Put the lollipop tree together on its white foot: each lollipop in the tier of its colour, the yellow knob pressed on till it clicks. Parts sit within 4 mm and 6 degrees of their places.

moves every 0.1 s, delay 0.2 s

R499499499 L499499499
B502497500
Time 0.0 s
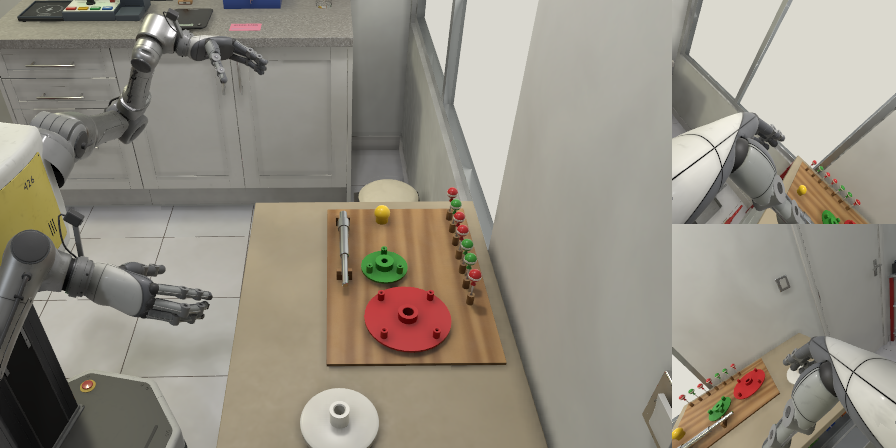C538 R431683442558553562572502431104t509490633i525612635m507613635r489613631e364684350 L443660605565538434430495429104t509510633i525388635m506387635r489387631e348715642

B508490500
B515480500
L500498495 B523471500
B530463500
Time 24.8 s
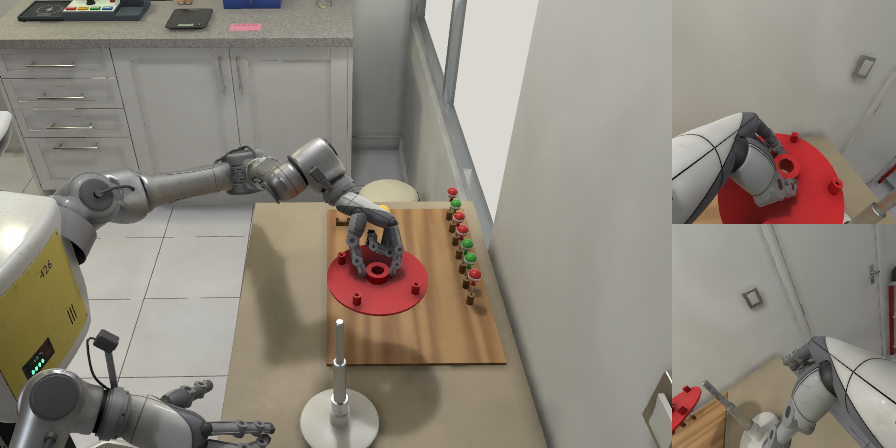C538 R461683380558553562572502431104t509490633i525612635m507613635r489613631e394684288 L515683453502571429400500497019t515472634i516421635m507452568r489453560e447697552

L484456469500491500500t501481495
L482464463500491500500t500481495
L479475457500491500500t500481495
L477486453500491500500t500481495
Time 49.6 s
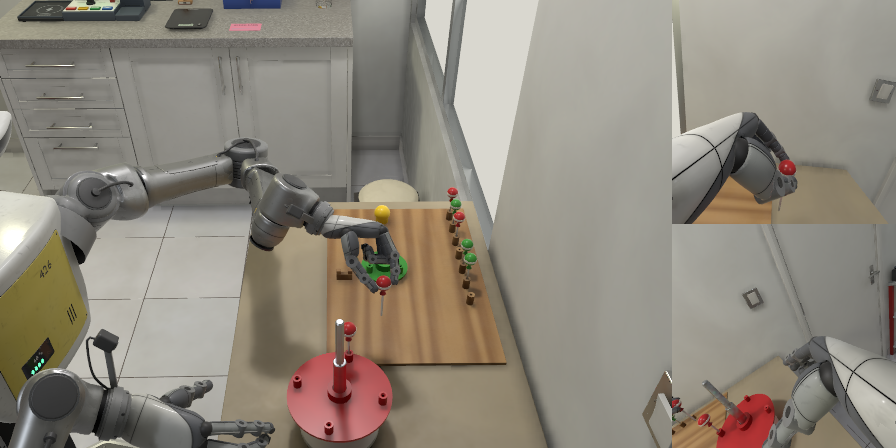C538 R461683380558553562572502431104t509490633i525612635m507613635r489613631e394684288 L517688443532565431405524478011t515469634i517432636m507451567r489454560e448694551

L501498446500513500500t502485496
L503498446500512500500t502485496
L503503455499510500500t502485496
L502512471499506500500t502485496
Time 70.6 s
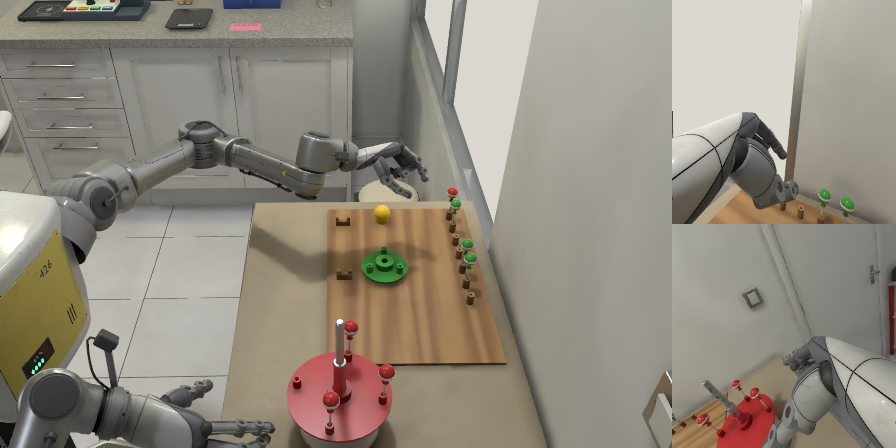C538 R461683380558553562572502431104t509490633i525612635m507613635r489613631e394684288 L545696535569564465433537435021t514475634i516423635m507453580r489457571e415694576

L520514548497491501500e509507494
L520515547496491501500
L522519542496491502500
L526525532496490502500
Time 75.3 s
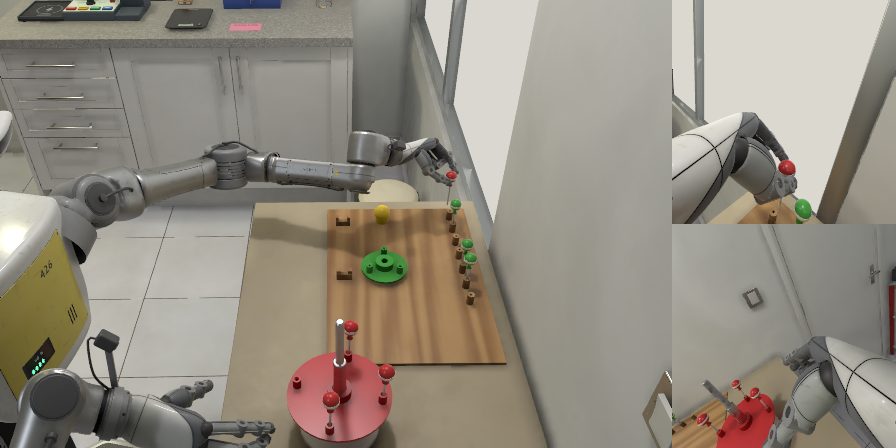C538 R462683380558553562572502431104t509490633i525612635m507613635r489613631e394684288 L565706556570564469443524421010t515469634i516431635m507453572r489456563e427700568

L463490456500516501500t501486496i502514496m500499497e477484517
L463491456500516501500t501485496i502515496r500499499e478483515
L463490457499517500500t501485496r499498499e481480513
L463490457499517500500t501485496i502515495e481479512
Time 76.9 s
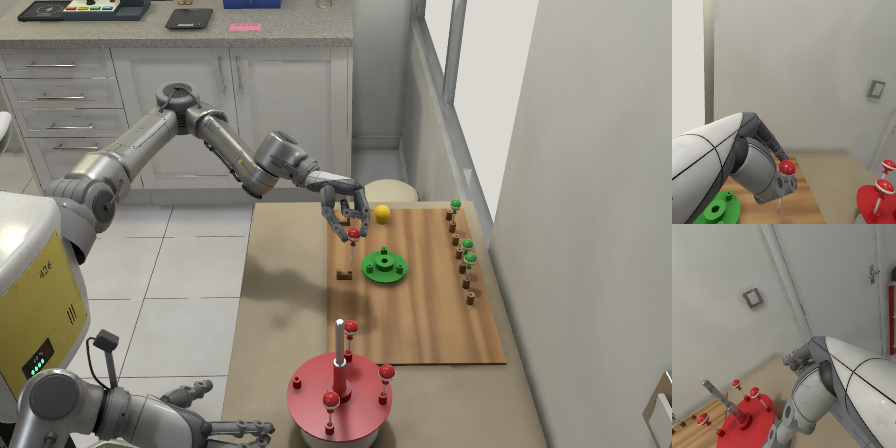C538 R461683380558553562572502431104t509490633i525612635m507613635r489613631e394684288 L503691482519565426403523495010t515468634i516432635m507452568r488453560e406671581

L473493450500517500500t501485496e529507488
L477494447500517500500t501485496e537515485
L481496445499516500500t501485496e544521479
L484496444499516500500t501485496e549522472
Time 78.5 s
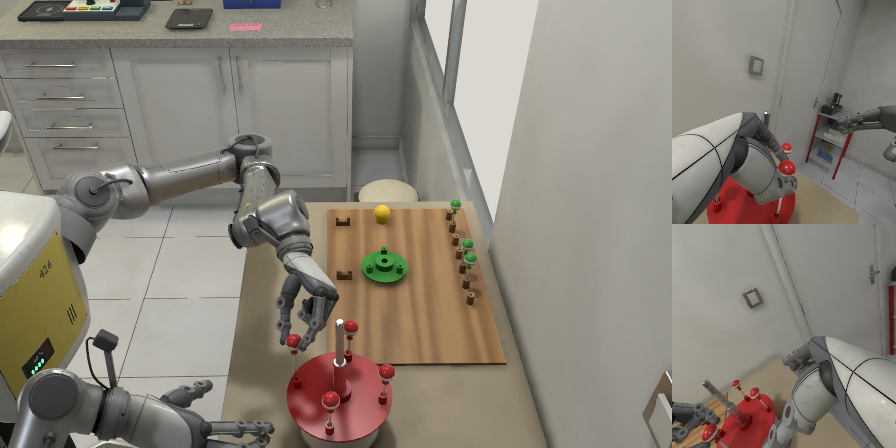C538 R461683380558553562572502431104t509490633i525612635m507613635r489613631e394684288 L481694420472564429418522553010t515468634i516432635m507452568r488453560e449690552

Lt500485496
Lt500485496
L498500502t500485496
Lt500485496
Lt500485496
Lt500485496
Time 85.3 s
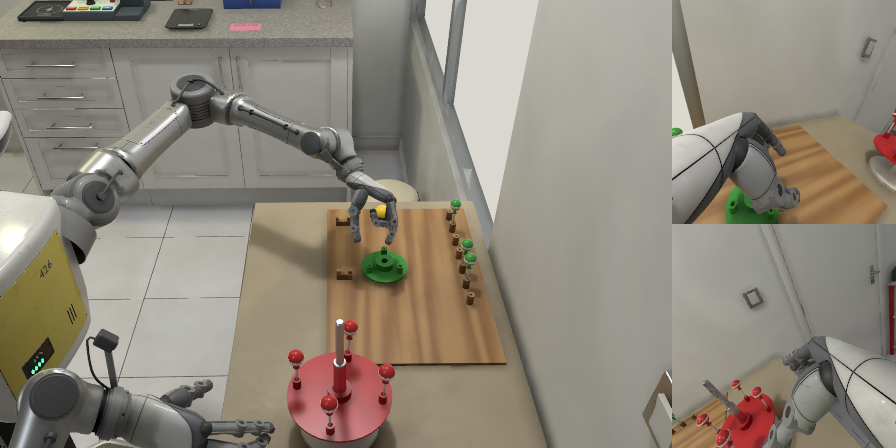C538 R461683380558553562572502431104t509490633i525612635m507613635r489613631e394684288 L521714513492575434402506518032t513483634i516416635m507453580r489456571e417667577

L508531509505492503500
L502525495504495502500
L499513492502497500500
hold
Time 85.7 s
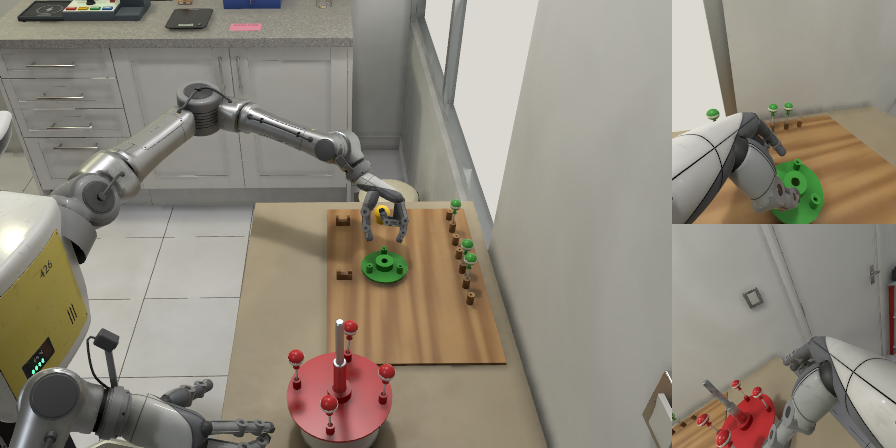C538 R462683380558553562572502431104t509490633i525612635m507613635r489613631e394684288 L527727522496578438400500506032t513483634i516416635m507453580r489456571e419671576

hold
L499499500500500500500
L499499499
L499500498
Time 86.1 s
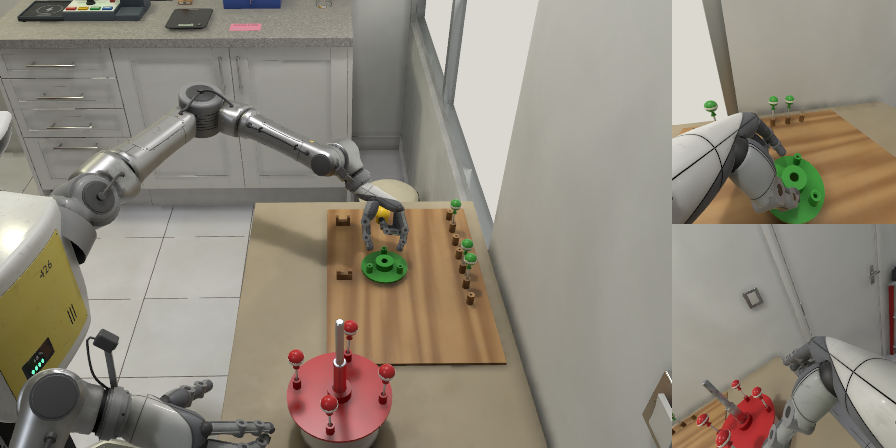C538 R461683380558553562572502431104t509490633i525612635m507613635r489613631e394684288 L527729521497579439400500505032t513483634i516416635m507453580r489456571e419672576

L499507495
L499514493
L499518491
L498516491
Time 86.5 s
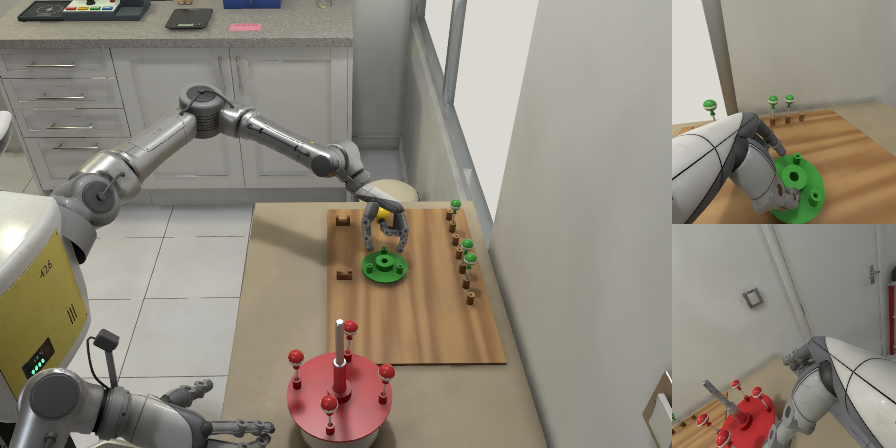C538 R461683380558553562572502431104t509490633i525612635m507613635r489613631e394684288 L527732519497579438400500505032t513483634i516416635m507453580r489456571e420673576

L498509494
hold
hold
hold
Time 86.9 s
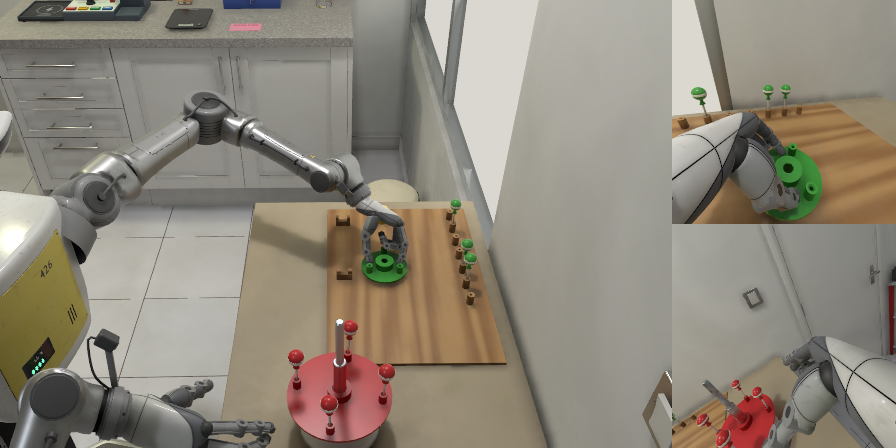C538 R461683380558553562572502431104t509490633i525612635m507613635r489613631e394684288 L527737517497579438400500505033t513483634i516416635m507453580r489456571e421676575

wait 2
Lt501497500i500504500
Lt501496500i500505500
Li500505500
Lt501496500i500505500
Li500505500
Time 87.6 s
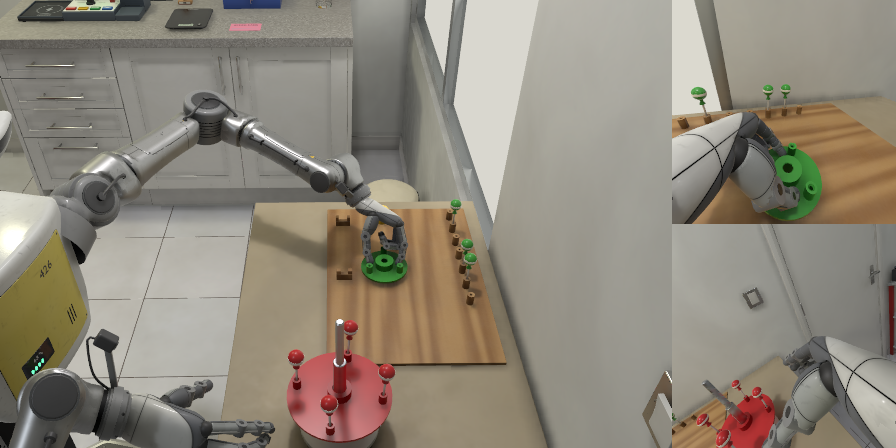C538 R461683380558553562572502431104t509490633i525612635m507613635r489613631e394684288 L527737517497579438400500505028t513481634i516420636m507453580r489456571e421676575

Lt501496500i500505500
Lt501496500i499500500
Lt500499500i500502499
Lt500493499i501510498m500500499r500500499
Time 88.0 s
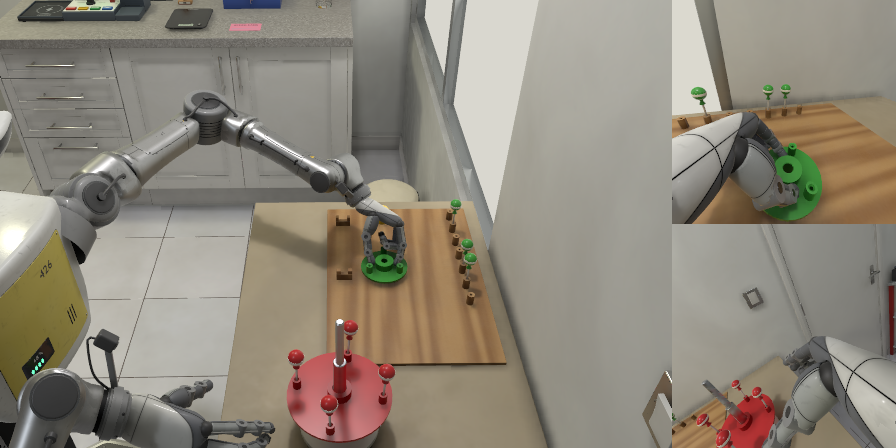C538 R461683380558553562572502431104t509490633i525612635m507613635r489613631e394684288 L527737517497579438400500505024t514478634i516423636m507453580r489456571e421676575

Lt501487497i502516496m500500496r500500497
Lt501483496i502518495r500500497
L499499499t500489498i501512498m500500497r500500497
L499493499t500493499i501507499m500500497r500500497
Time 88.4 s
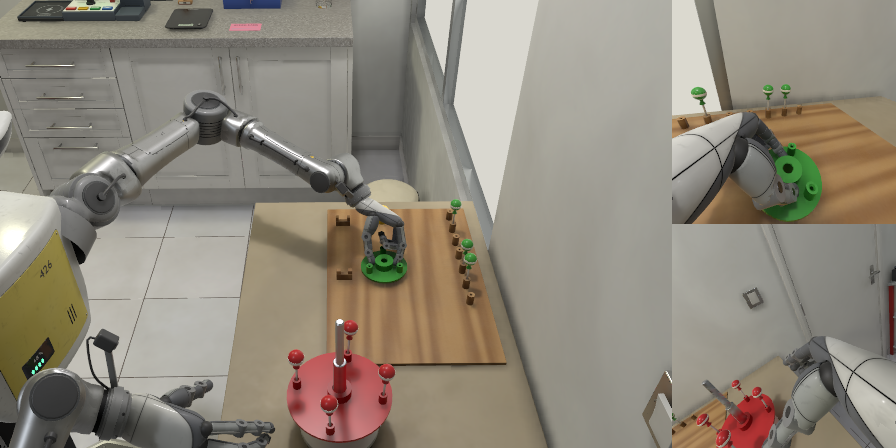C538 R461683380558553562572502431104t509490633i525612635m507613635r489613631e394684288 L527738517497579438400500505022t514477634i517425635m507453577r489456569e421676575

L499484499t500493499m500500497r500500497
L497472494500501500500t500493499m500500497r500499497
L495462485500502500500t500493499m500500497r500499497e501483499
L493458475500502500500t500491498i501509498m500500497r500499497e502481498
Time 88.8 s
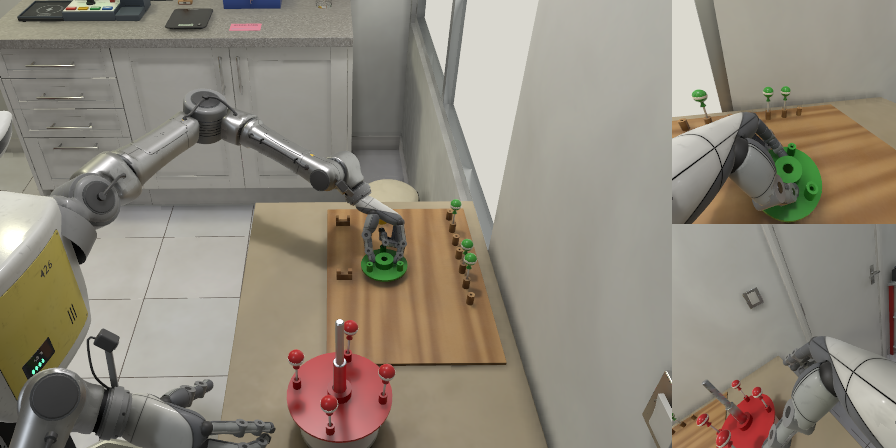C538 R462683380558553562572502431104t509490633i525612635m507613635r489613631e394684288 L527734517497579438400500505023t514478634i517425635m507453573r489456565e420673576

L490459465500503500500t500489498i501511498m500500497
L488462460500504500500t500487497i501512497m500499497r500499498
L488463458500505500500t501485497i502514496
L488463458500505500500t501484497i502516496r500498499
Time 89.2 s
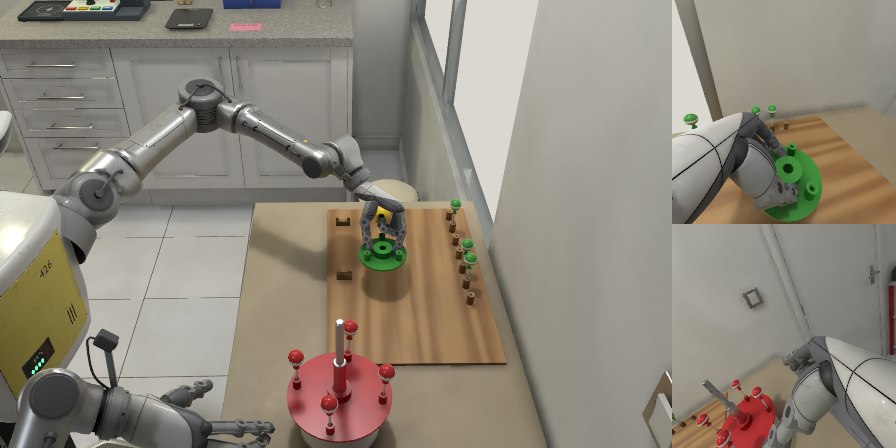C538 R461683380558553562572502431104t509490633i525612635m507613635r489613631e394684288 L524717505494579439400500509022t514478634i517425635m507453569r489455562e421666575

L488463458500504500500t501483496
L488463458500504500500t501483496
L488463459499504500500t501483496
L488462458499504500500t501484497
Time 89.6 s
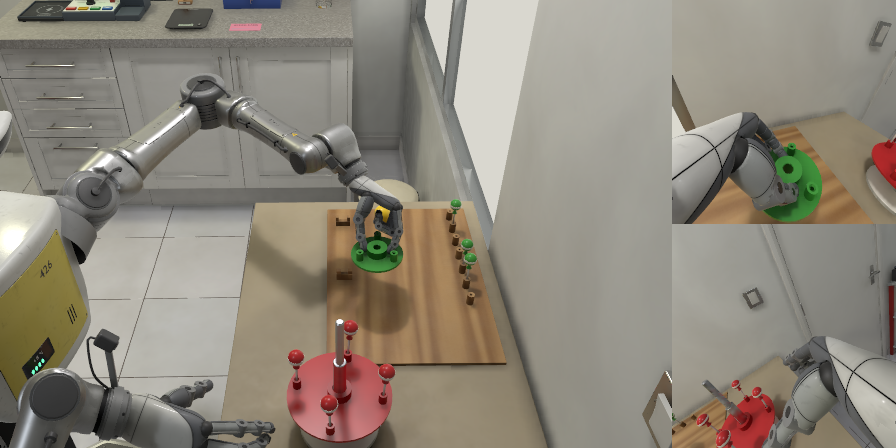C538 R461683380558553562572502431104t509490633i525612635m507613635r489613631e394684288 L519702487491579440401499515022t514477634i517425635m507452568r489453560e425664572

L488463458500504500500t501484497
L488463458500505500500t501484497e524495483
L488463459499505500500t501483497
L488462459499504500500t501483497
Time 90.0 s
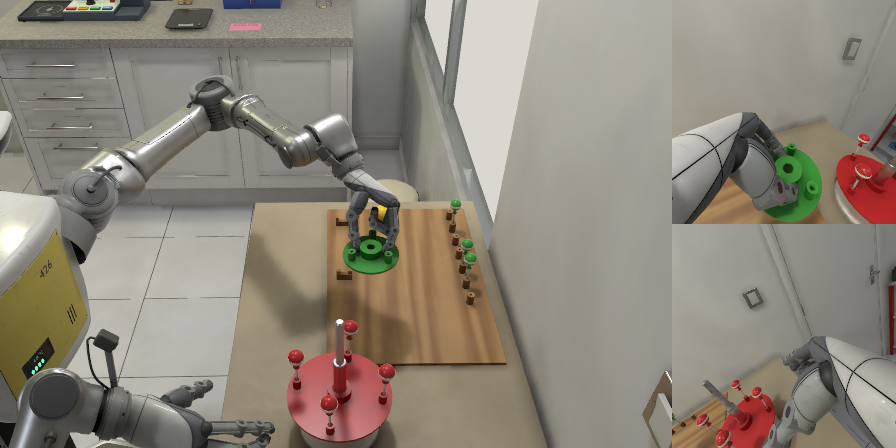C538 R461683380558553562572502431104t509490633i525612635m507613635r489613631e394684288 L514687470487579440402499520022t514477634i517425635m507452568r489453560e434662567

L488463459500504500500t501483496
L488465457500504500500t501484496
L487468455499504500500t501484496
L486474453499504499500t501484497
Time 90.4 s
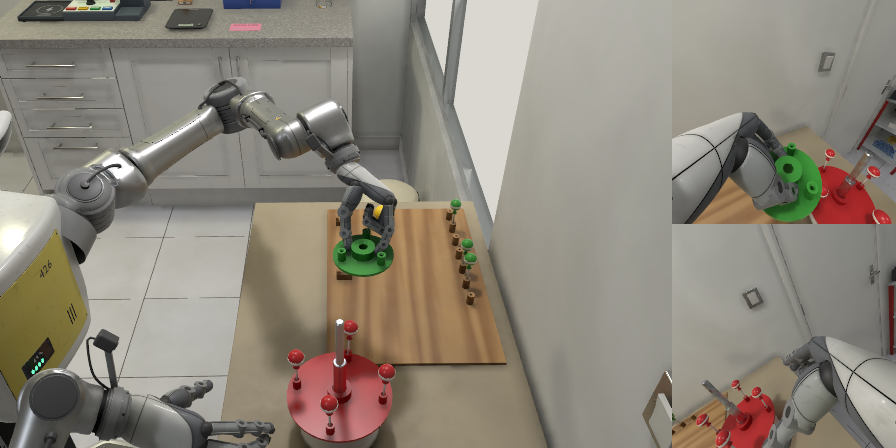C538 R461683380558553562572502431104t509490633i525612635m507613635r489613631e394684288 L509671452483579441404499527022t514477634i517425635m507452568r489453560e445659557

L485481450500505499500t501484497e527493466
L485489448500505500500t501484497
L485495448499504500500t501483496
L487504458499503500500t501483496
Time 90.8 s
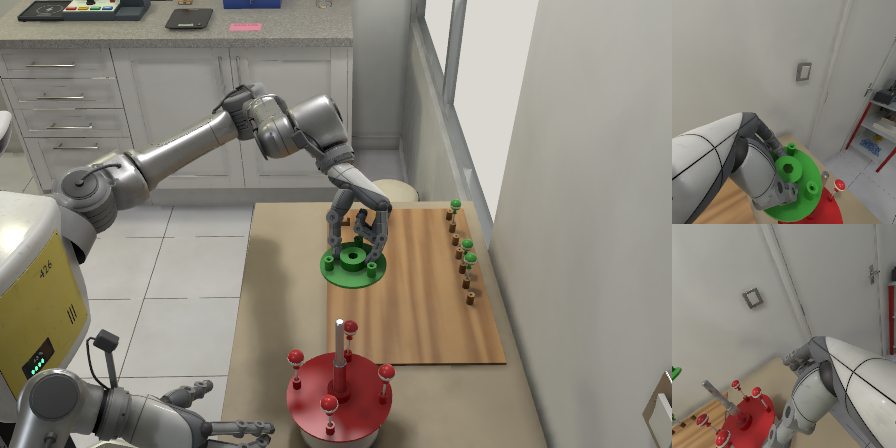C538 R461683380558553562572502431104t509490633i525612635m507613635r489613631e394684288 L504662432480579442406500533022t514477634i517425635m507452568r489453560e456656543

L491513473t501483496
L495516488t501484497
L497512497t501484497
L499506501t501484497
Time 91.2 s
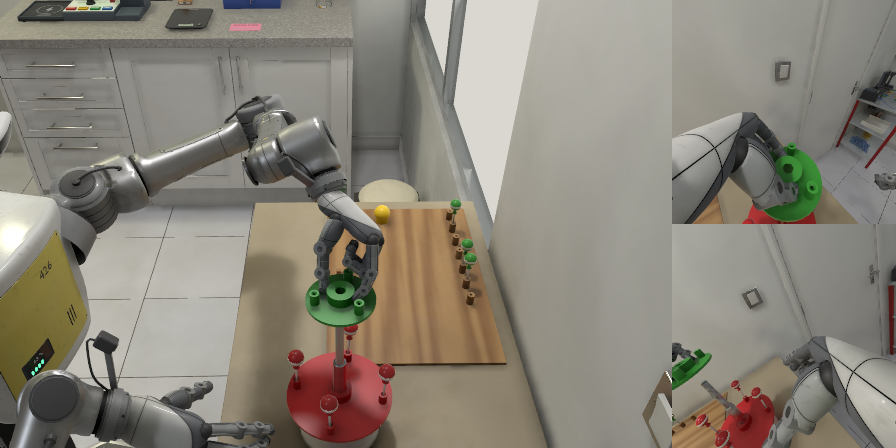C538 R461683379558553562572502431104t509490633i525612635m507613635r489613631e394684288 L499665416477579443407499536022t514477634i517425635m507452568r489453560e462659534

Lt501483496
Lt501483496
Lt500483496
Lt500484496
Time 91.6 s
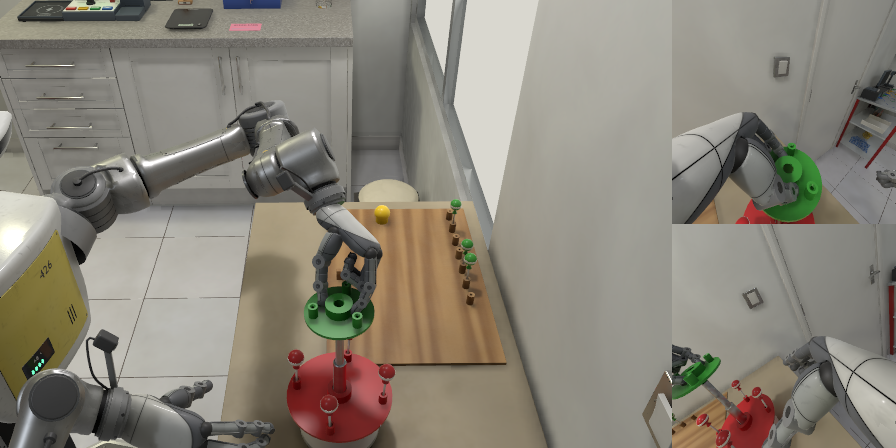C538 R461683380558553562572502431104t509490633i525612635m507613635r489613631e394684288 L499668415477579442407500536022t514477634i517425635m507452568r489453560e462660535

L499503502501500501500t500484496
L500509502501500502500t500484497
L500515501501500502500t500484497
L500517501t500483497
L499524501t500483496
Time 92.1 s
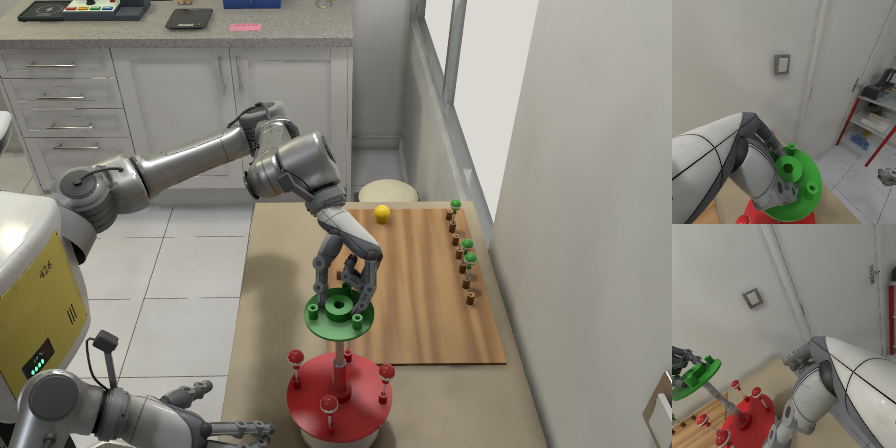C538 R461683380558553562572502431104t509490633i525612635m507613635r489613631e394684288 L499670416476579443407498536022t514477634i517425635m507452568r489453560e462662535

L498532501t500483496
L498538500t500483496e499521505
L499537500t500484496
L499532500t500486497i502514497
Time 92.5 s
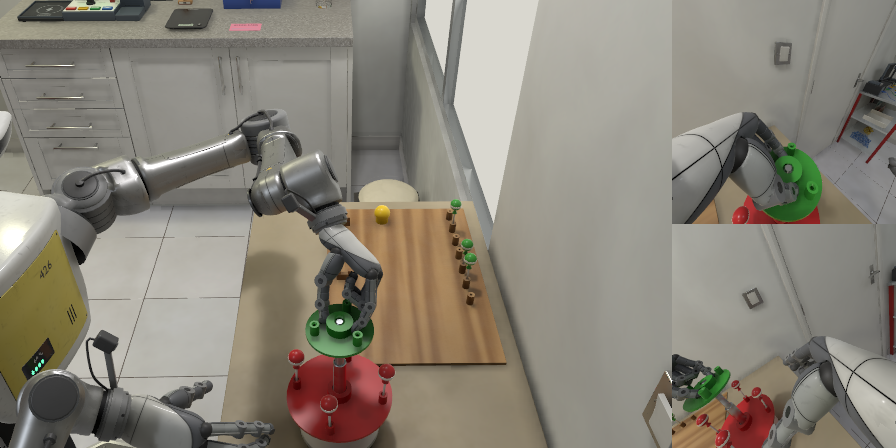C538 R461683380558553562572502431104t509490633i525612635m507613635r489613631e394684288 L499682416476579444407497536022t514477634i517425635m507452568r489453560e461669536

L499523501t500492498i501508498
L499513501t499493499i500507499
L499505501t499493499r500501500
Lt500491499i501508499
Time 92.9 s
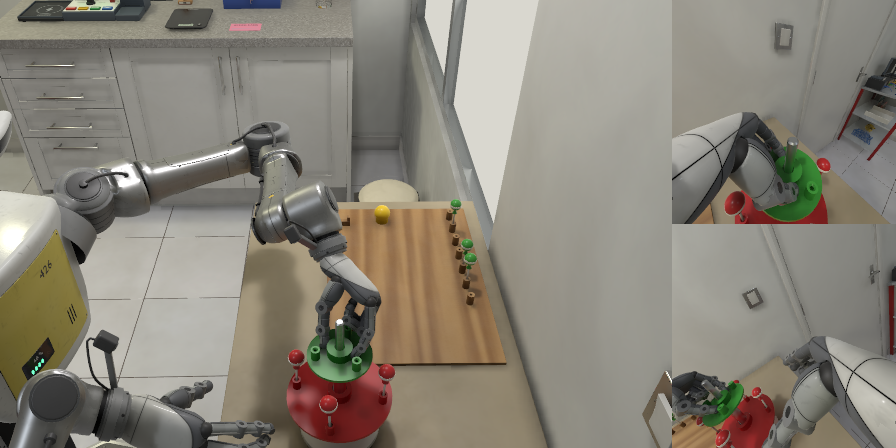C538 R461683380558553562572502431104t509490633i525612635m507613635r489613631e394684288 L500695416475579444407497536023t514478634i517425635m507452568r489453560e461675537

Lt500489498i502510498
Lt500486497i502512497
Lt500486497i501513497
Lt500486497
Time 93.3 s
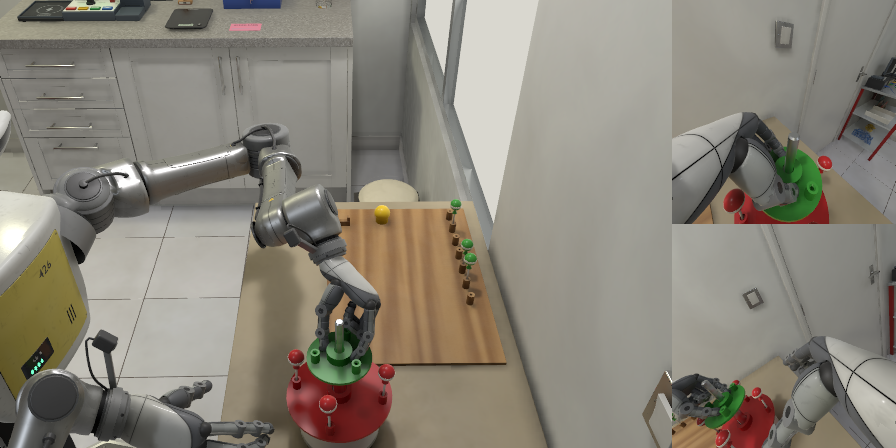C538 R461683380558553562572502431104t509490633i525612635m507613635r489613631e394684288 L500695416476579443407497536023t514478634i517425635m507452568r489454560e461676537

Lt500486497i501513497
Lt500487497i501512497
Lt500495499i500505499
Lt500501500i500499500
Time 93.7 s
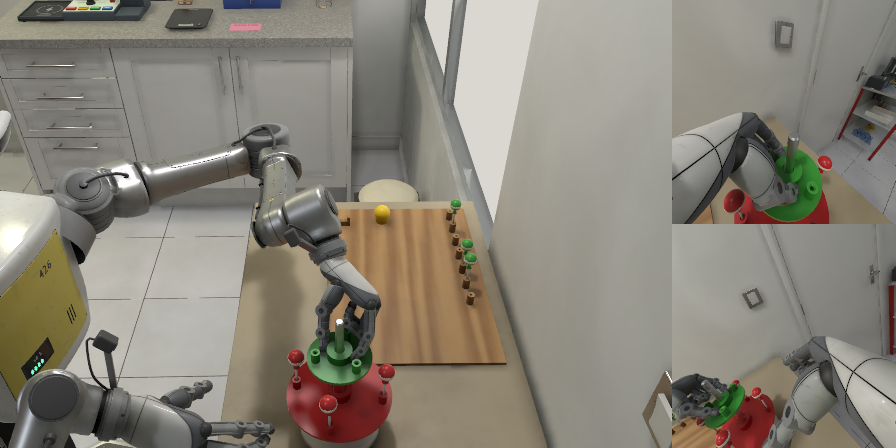C538 R461683380558553562572502431104t509490633i525612635m507613635r489613631e394684288 L500695416476579443407497536024t514479634i517424635m507452568r489454560e461675537

hold
Lt500501500i500499500
Lt500501500i500499500
Lt500503500i500497500
Lt499507500i500492500m500501502r500501502
Lt499508500i500490500m500501506r500501506
Li499490500m500502508r500503507
L499500501t499505501m500501508r500502507
L500492504t499504501i498495500m500500506r500501505
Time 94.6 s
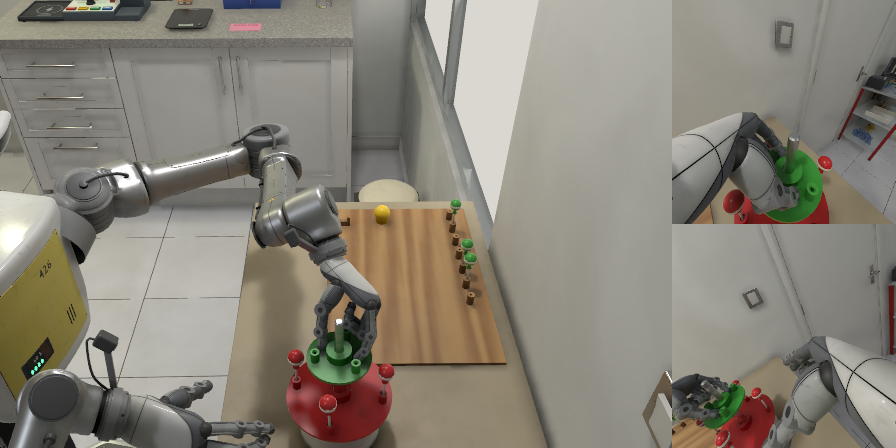C538 R461683380558553562572502431104t509490633i525612635m507613635r489613631e394684288 L500695416476579443407497536033t513484633i517416635m507453572r489455565e461675537

L503482509t500501501m500499504
L506470515t500495500i500503500
L508464521500499500500t501487499i501512500m500500498r500499499
L515474531500495498500t500500499i501502500m500500501r500500501
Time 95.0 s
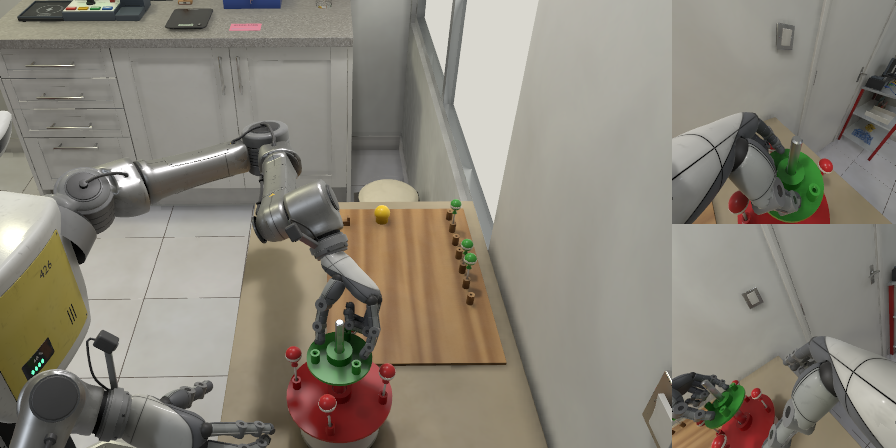C538 R462683380558553562572502431104t509490633i525612635m507613635r489613631e394684288 L501690418475579444407497536039t512487634i515411635m507453580r489457571e460671539

L522492541500490496500t500501500i500499500m500500501r500500501
L527505546500487494500i500497500e480500527
L528511547500486493500
L528513547500486493500
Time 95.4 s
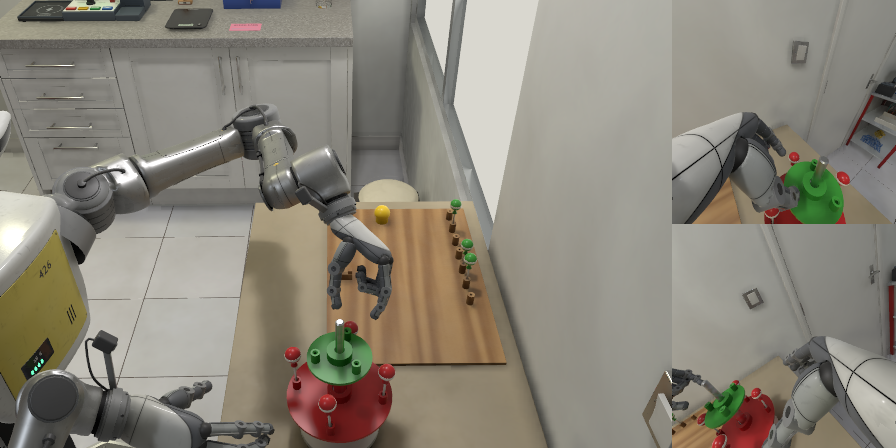C538 R461683380558553562572502431104t509490633i525612635m507613635r489613631e394684288 L509683432484580441404501527033t513483634i516415635m507453580r489457571e453667549

L527513546500486494500
L527513545500486494500
L528514545500486493500
L528514545500486493500
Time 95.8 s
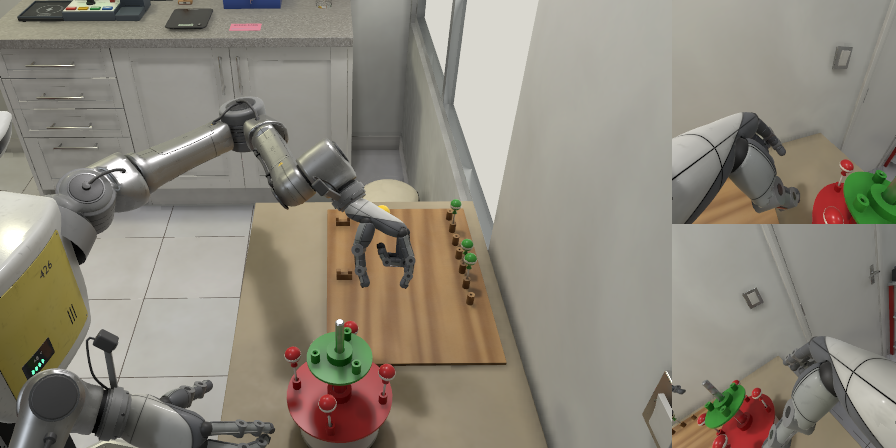C538 R461682380558553562572502431104t509490633i525612635m507613635r489613631e394684288 L522688452504580440401510507032t513483634i516415635m507453580r489457571e445671558

L527514545500485493500
L527513544500485493500
L528513544500485493500e492514506
L528514545500486494500
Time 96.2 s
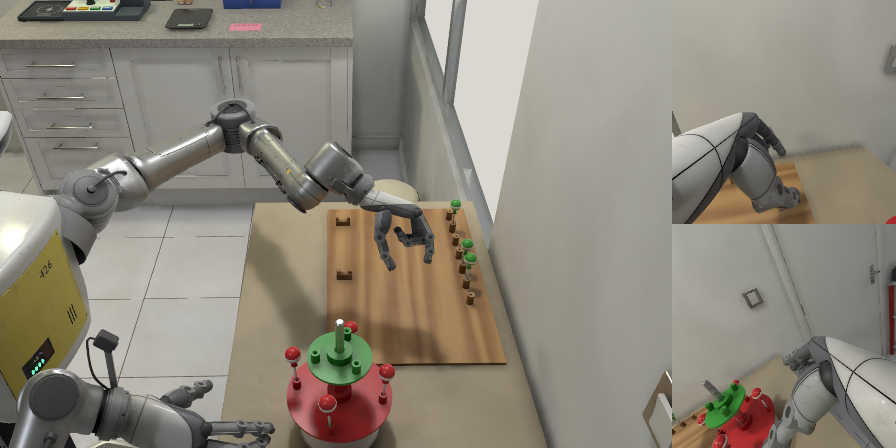C538 R461683380558553562572502431104t509490633i525612635m507613635r489613631e394684288 L535694471524579443403519486032t513483634i516415635m507453580r489457571e439676563

L527514544500486494500
L528514544500485493500
L529514542500485493500
L530521534500485493500
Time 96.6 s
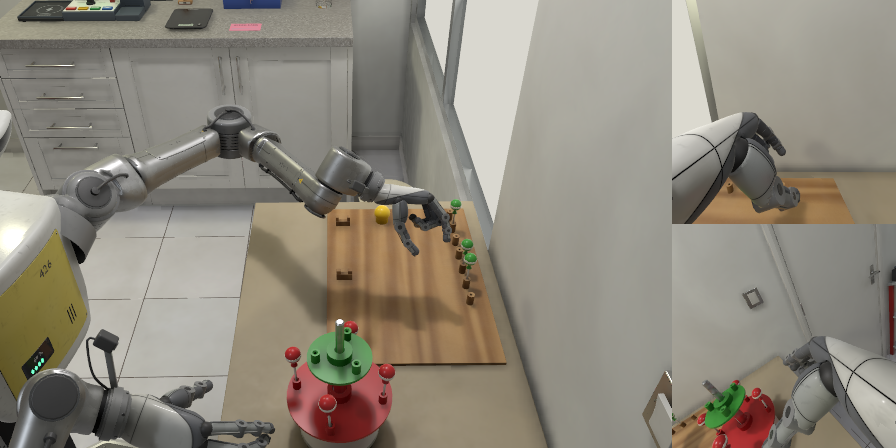C538 R461683380558553562572502431104t509490633i525612635m507613635r489613631e394684288 L548700491542576450410528467032t513483634i516415635m507453580r489457571e436683565

L530528524500484492500e512539482
L526530511500485493500
L519526499500489495500
L509515495500494497500
